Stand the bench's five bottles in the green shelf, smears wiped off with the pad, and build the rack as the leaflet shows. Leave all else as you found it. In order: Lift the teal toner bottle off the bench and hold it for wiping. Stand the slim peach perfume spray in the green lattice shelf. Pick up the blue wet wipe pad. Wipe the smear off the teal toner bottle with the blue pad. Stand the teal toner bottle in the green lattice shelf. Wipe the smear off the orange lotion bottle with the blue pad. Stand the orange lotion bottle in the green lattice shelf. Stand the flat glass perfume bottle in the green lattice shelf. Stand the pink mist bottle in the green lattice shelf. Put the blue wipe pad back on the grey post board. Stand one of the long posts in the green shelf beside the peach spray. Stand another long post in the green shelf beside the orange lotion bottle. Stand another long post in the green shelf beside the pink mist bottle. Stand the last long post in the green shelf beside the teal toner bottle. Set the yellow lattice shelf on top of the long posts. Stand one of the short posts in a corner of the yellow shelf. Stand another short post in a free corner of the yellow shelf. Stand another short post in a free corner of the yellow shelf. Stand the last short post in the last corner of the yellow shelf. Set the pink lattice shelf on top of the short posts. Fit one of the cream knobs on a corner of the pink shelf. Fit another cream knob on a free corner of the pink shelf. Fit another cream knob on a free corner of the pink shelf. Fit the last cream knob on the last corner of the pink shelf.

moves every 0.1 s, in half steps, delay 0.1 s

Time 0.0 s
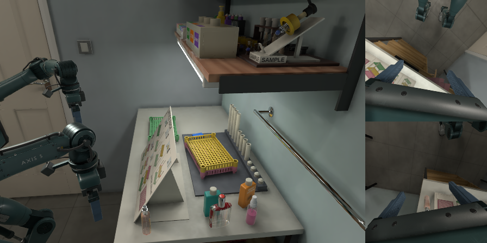C526 R436630373499600500449499586110e383574320 L391611467500600501450499586110e338568519

hold
R500496500 L500496500
R500488500e500488500 L500488500e500488500
R500476500e500474500 L500476500e500474500
R500464500e500464500 L500464500e500464500
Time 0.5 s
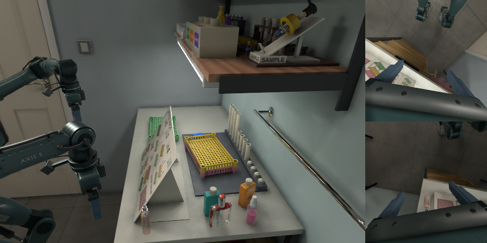C526 R436628373499600500449499586110e383573320 L391609467499600501450499586110e338567518

R500456500e500460500 L500456500e500460500
R500448500e500454500 L500448500e500454498
R500450500e500454500 L500450500e500454498
R500456500e500456500 L500456500e500456500
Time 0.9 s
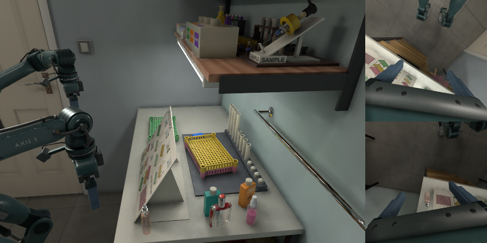C526 R436618373499600500449499586110e383564320 L391599467500600501450499586110e338558518

R500458500e500456500 L500456500e500456500
R500456500e500456500 L500456500e500456500
R500456500e500456500 L500456500e500456500
R500456500e500456500 L500458500e500456500
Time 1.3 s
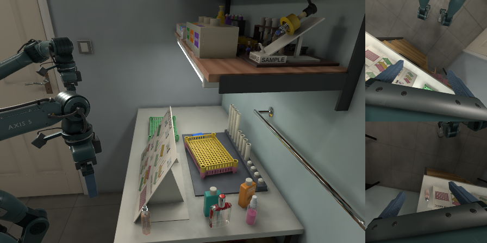C526 R436608373499600500449499586110e383555320 L391589466500600501450499586110e338548518

R500458500e500456500 L500458500e500456500
R500458500e500458500 L500458500e500458500
R500460500e500458500 L500460500e500460500
R500460500e500458500 L500460500e500460500
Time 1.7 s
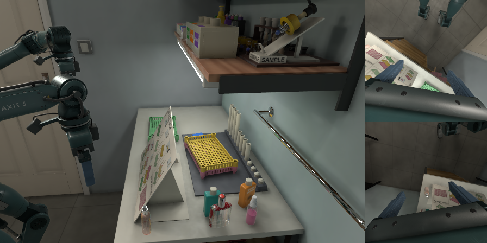C526 R436598373499600500449499586110e383543320 L391579466500600501450499586110e338537518

R500460500e500458500 L500460500e500458500
R500458500e500460500 L500460500e500458500
R500458500e500460500 L500458500e500458500
R500464500e500460500 L500462500e500460502
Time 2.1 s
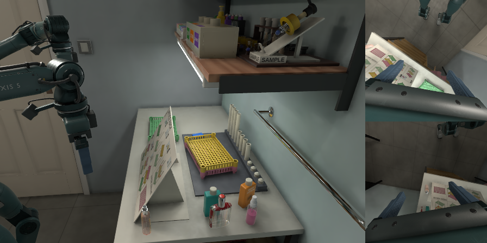C526 R436589373499600500449499586110e383534320 L391570466499600501450499586110e338528518

R500474500e502464500 L500472500e501466504
R500486500 L500486500e500480502
hold
R500500500
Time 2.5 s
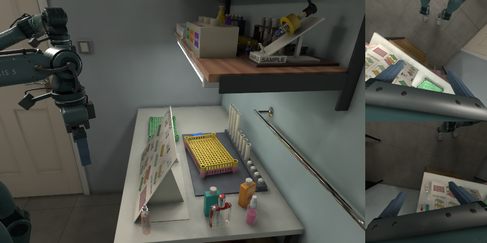C526 R436586373499600500449499586110e383529320 L391567466500600501450499586110e338523519

hold
hold
hold
E508505
E532520
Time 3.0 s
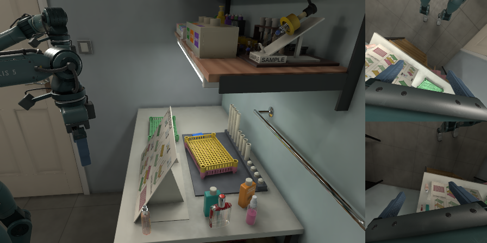C526 R436586373499600500449499586110e383529320 L391567466500600501450499586110e338523518

E565541
E597561
E617574
E619575
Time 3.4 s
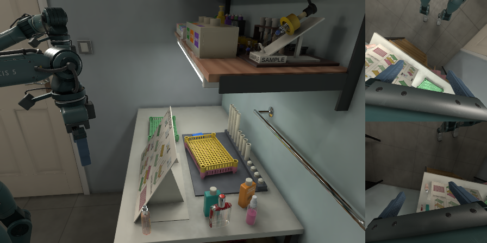C526 R436586373499600500449499586110e383529320 L391567466500600501450499586110e338523518

E603564
E570544
hold
hold
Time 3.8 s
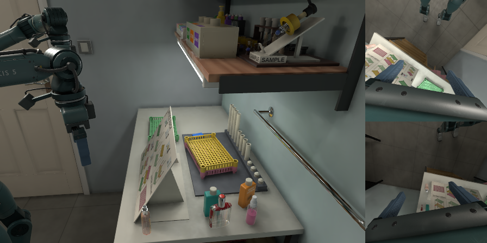C526 R436586373499600500449499586110e383529320 L391567466500600501450499586110e338523518

hold
hold
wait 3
R501502498
R500506493500496500500
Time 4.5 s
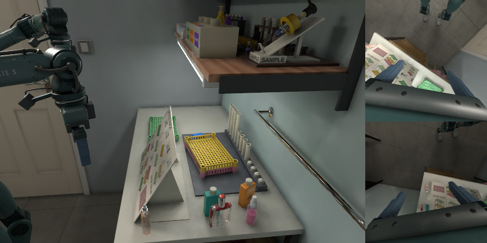C526 R436586373499600500449499586110e383529320 L391567466500600501450499586110e338523518

R499514486503492499500
R499522478504488500500
R496534475506482501500
R496546479506474501500e492568479
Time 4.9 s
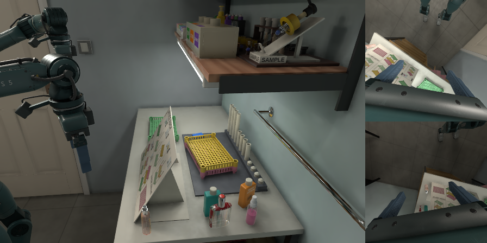C526 R436590368499600503441497581110e382539316 L391567466500600501450499586110e338523518

R496556491508468502500e496576486
R494562506508462502500e501590494 Le500500500
R493566524509456501500e508602507
R495564548511448497500e516604521
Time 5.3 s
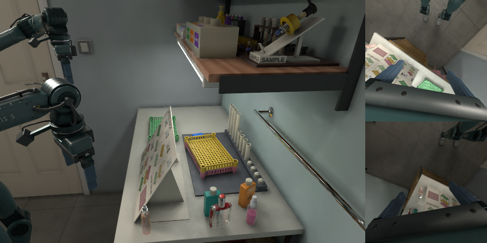C526 R435601369497600509424492565110e381552314 L391567466500600501450499586110e338523519

R495560564509446496500e522600534
R496546581509444493500e530592548
R497534589509444493500
R496522590508448491500
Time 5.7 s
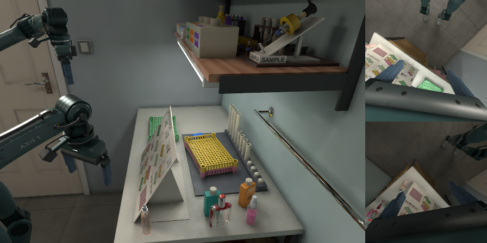C526 R434613386495599515403492523110e387577324 L391567466499600501450499586110e338523518

R497512584506454490500
R497506572503462490500
R498502555502472492500e520528542
R499500534501482494500
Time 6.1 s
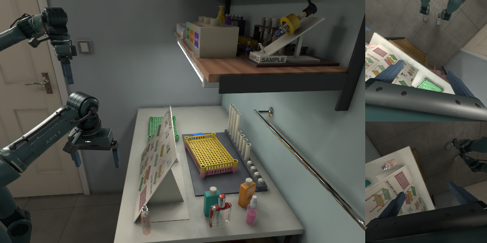C526 R434615401498599517400498496110e392583332 L391567466500600501450499586110e338523518

R500498516 L500500500
R501498503500498500500
hold
hold
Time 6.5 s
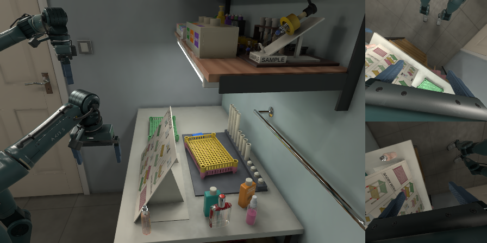C526 R434614404498599517400500490110e394586336 L391567467500600501450499586110e338523518

hold
B500499500
B501497501
B501494501
R500502500 B502490501
B503487502
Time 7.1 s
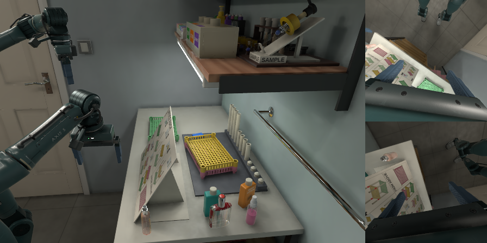C526 R434614403498599517400500490110e395586335 L392567466500600501449499586110e339523518

B503484503
B504482503
B504479503
B505476504
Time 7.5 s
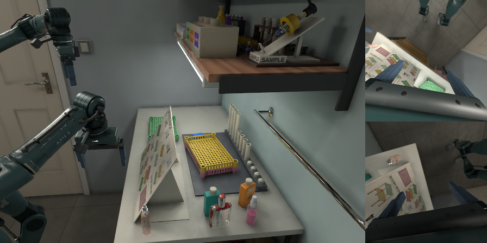C526 R439614399498599517401500490110e400586331 L396567462500600501449499586110e342523513

B505474505
B506471505
B507469505
B507468505
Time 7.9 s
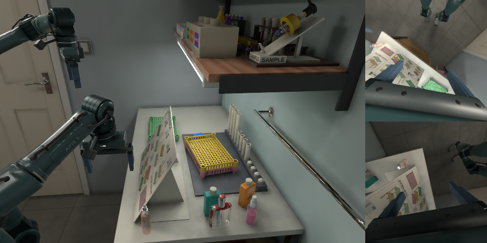C526 R447614392498599517401500488110e409586324 L403567454500600501448499585110e349523505

B507466506
B507464506
B508463506
B508462506
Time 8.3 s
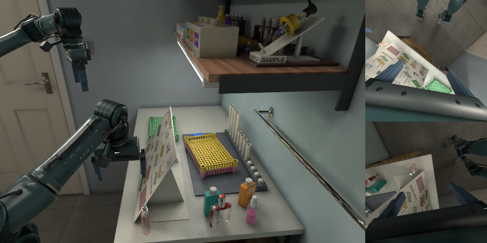C526 R457614384498599517401500487110e420586315 L412567445500600501446499584110e357523495

B508461507
B508461507
B508460506
B508460506
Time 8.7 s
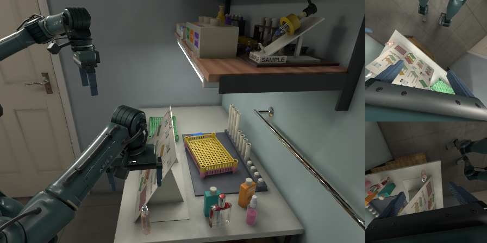C526 R470614374497599517401500485110e434586305 L423567435500600501445499583110e367523484

B509460507
B509461507
B508461506
B508462506
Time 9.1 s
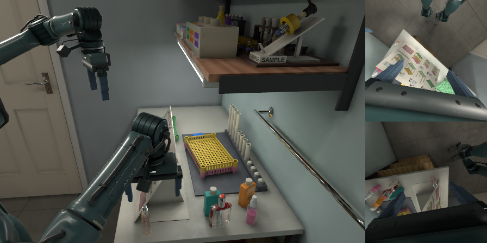C526 R482615365497599517401500483110e448586295 L435567424499600501443499582110e378523472

B508463506
B507465506
B507466506
B507468506
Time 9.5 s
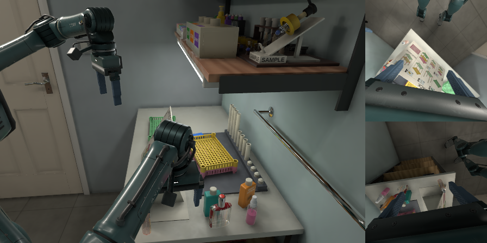C526 R494615356497599517402500481110e461586285 L446567415499600501442499581110e388523461

B506469505
B506472504
B505474504
B505477504
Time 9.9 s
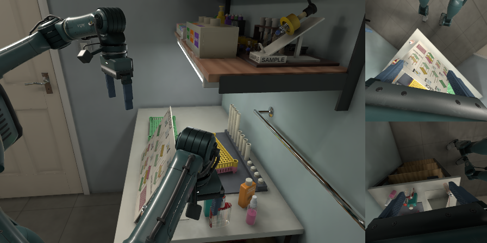C526 R505615349496599517402500480110e473586278 L455567407499600501440499580110e397523453

B504479504
B504482503
B503484503
B503488502
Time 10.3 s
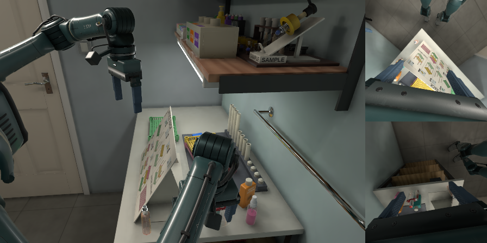C526 R512615345496599517402500478110e480586273 L462567402499600501439499580110e403523447

B502491501
B501494501
hold
hold
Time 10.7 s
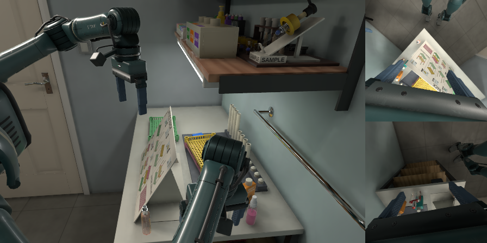C526 R515615342496599517402500478110e484586270 L465567399499600501439499579110e405523444

hold
hold
hold
R500500500499508502500 L500502500500498500460
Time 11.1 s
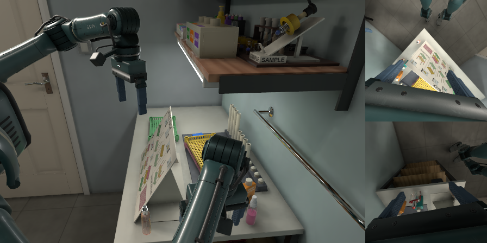C526 R515614342496599517402500478110e484586270 L464567399499600501439499579110e405523444

R500500500498542506500e503486492 L501518498498484496460
R500500500497580513500 L503536500498470493460
R500498500498602516500e503482490 L503546500497464490464
R500500500497606518500 L503546500497464490500
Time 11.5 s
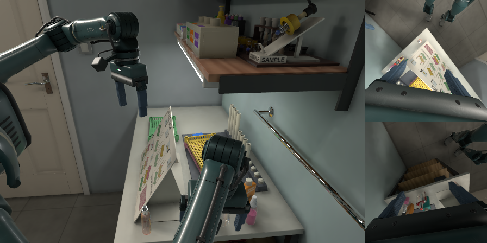C526 R515614342496599516400495508110e485584270 L465570399502600500431502572092e405524446

R501500498497606518500 L501544498496464492500
R500502500497604518500 L498544499496462492500
R500500500497604518500e499502502 L498546499496462492500
R500500500497606518500e504488495 L497544498496464492500
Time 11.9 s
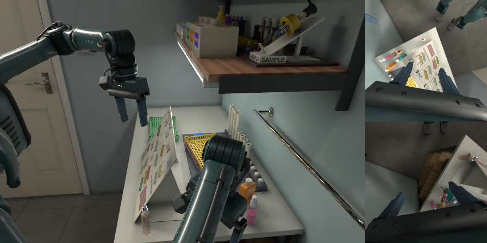C526 R515615342496599517436485575110e484584269 L465580399509600499414508550065e403528449

R500500500495606516500 L498544496495464491500
R500500500495606516500 L498544496495462491500
R499500502497604518500 L497542498496464492500
R501502506498600516476e501502506 L497542498496464492500
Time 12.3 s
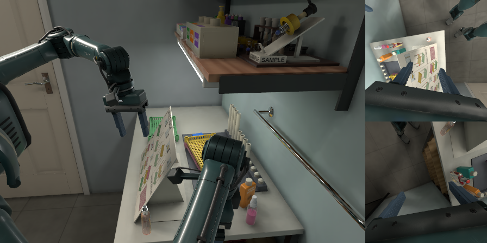C526 R515614342497599516509484598110e485584269 L465590398516599499404516524065e402531451

R507512533495576509500 L498542496495464491500
R512522563494548505500 L496542495493464492500
R514528579493534502500e525516575 L498540496493462492500
R514528579493532499500e524506574 L499538494493462492500
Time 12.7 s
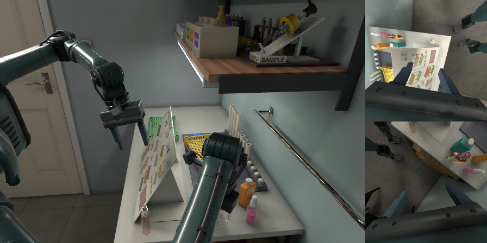C526 R516617349497599515562490578091e487587277 L464599397522598501402522498065e402533452

R513528578493532499500e517510579 L496538492495464494500
R513528581494532501500 L497538490495464494500
R514528579494532501500 L501536493493462492500
R514528579494532501500 L501534493493462492500e511508493
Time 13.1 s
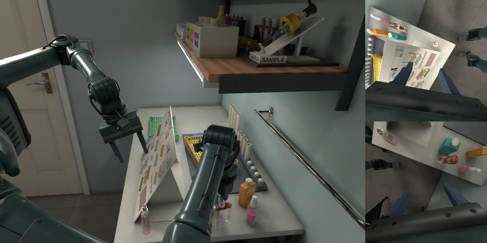C526 R519623366499600510579495561086e491589294 L463607396526596503408526470065e403537452

R514528579494532501500 L499532492493464492500e512510491
R513528578493532499500 L500530490493464492500
R513528578493532499500 L500530490492462494500
R514528577496532499500 L502530491492462494500
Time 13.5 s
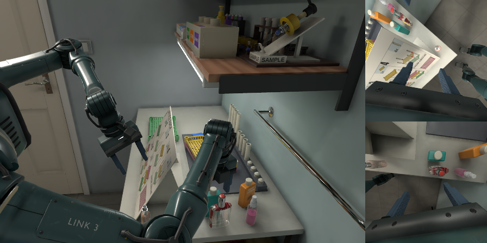C526 R522629384500600505591498541086e490590314 L463614394531595506422529445065e406540450

R513526568496530499500 L503528490493464492500
R510520559496524499500 L503526487493464492500
R507514543497518500500 L503524487492464494500
R505510526500512500500 L504524488492462494500
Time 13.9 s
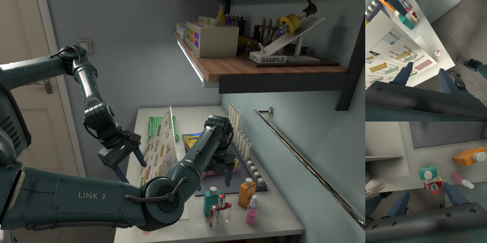C526 R524634399500600500598500520086e487586333 L464620392533594510441529425065e409545448

R503506512 L504524488492462494500
L503522487494466495500
L502512494495478496500
hold
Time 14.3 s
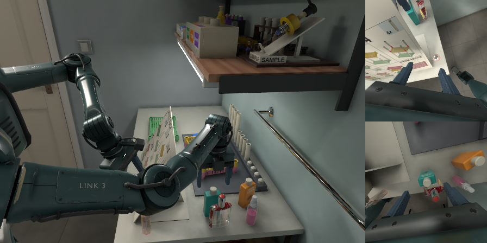C526 R525635402500600500599500515086e486585338 L465625389534593514465527410065e413550445

L500500500
hold
L500502497499498502500
L502508494497486500500
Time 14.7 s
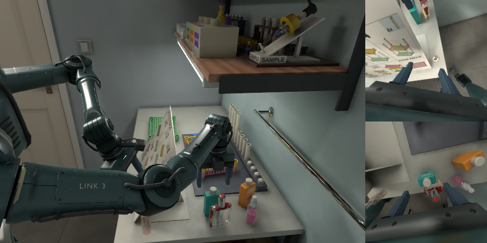C526 R525635402500600500599500515086e486585338 L465626389534593514469526409065e413551444

L505516491495472496500
L504520488494464495500
L505518486491462495500
L504516488491462495500e513520480
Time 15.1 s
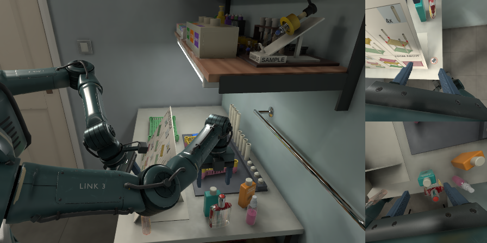C526 R525635402500600500599500515086e486585338 L466629386532593518492522403065e415556441

L506516489492462497500e513516480
L506516489492464497500
L506514489492464497500
L506514489492462497500
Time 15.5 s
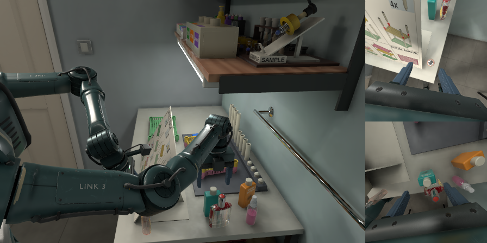C526 R525635402500600500599500515086e486585338 L467633384529593521520516403065e418560437

L506512489492462497500
L505512491494464498500
L506512492494464498500
L505512491494462498500
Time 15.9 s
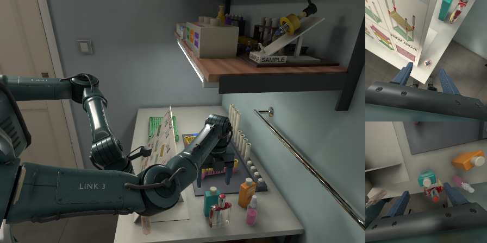C526 R525635402500600500599500515086e486585338 L468635382525594524543511410065e419564434

L505510494492462497500
L504508495494464498500
L504508495494464498500
L502508494494462498500
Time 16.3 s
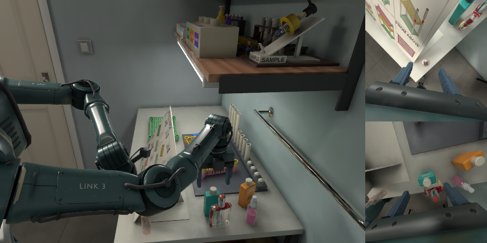C526 R525635402500600500599500515086e486585338 L469637381520594526566506425065e420568431

L504506495494462498500
L502506497496462499500
L500506497496462499500
L501504496496464499500
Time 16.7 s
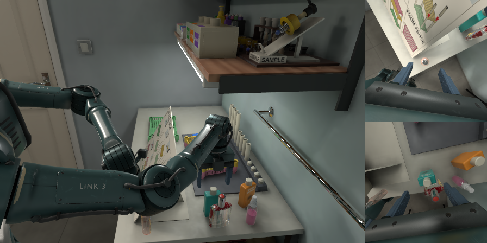C526 R525635402500600500599500515086e486585338 L470639380514595527585503447065e421572427

L500504497496464499500
L500504497496462499500
L498504499496462499500
L497502498496468499500
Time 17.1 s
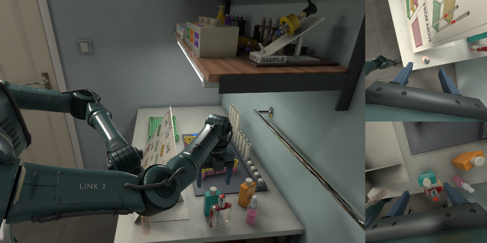C526 R525635402500600500599500515086e486585338 L469639379506596526597501476065e421575424

L496502499498472499500
L498500499498480499500
L498500499498486499500
hold
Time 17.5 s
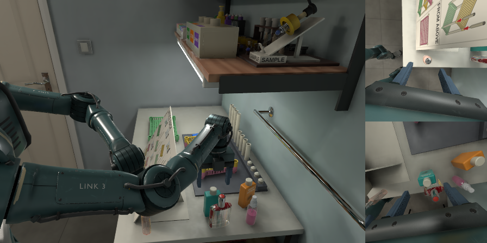C526 R525635402500600500599500515086e486585338 L469639379503597526600500491065e421576424

hold
hold
Re506492499
Re509486495
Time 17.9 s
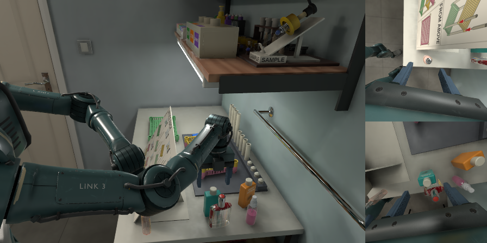C526 R525635402500600500599500515086e486585338 L469640379502597526600499493065e421577424

Re513480493
R502498501e512478494
Re512478494
R504502505
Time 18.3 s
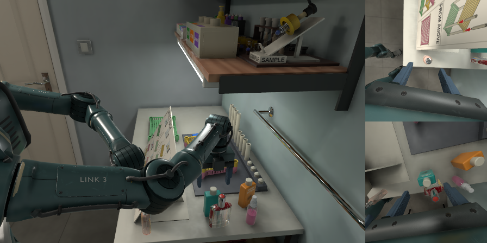C526 R525635402500600500599500515086e488581336 L469640379502597526600499493065e421576424

R504506511
R503518512
R502534507498500499500
R500552500
